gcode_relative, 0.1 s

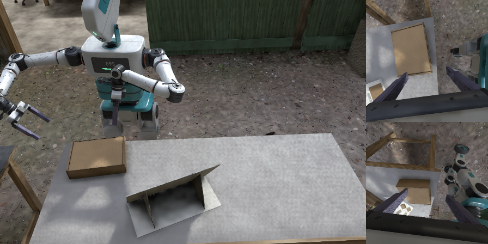R 406 -354 983, -2 67 -74, -100 -3 0, 128. L 326 38 1025, 17 -18 -97, -97 -20 -13, 128. Base. Camera 1496 523 2045, -74 -8 -66, -8 100 -2

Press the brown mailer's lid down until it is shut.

M2
